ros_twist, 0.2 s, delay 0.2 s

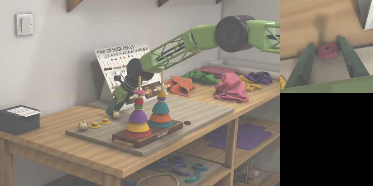R 1301 -46 822, 54 9 -84, 5 -100 -7, 50. Camera 95 1469 1389, 56 -80 -24, -81 -58 3

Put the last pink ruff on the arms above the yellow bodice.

twist: {linear: {x: -0.001, y: 0.000, z: -0.004}, angular: {x: 0.00, y: 0.00, z: 0.00}}
gripper: {position: 0.050}
